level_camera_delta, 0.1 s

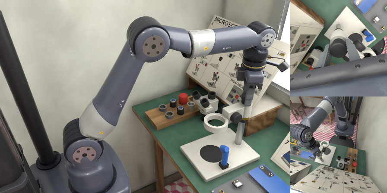R 314 532 724, 0 100 0, -14 0 -99, 36. Base. Camera 766, -3 57 82, 100 6 0

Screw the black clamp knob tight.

R500500501501529500490 B500500500
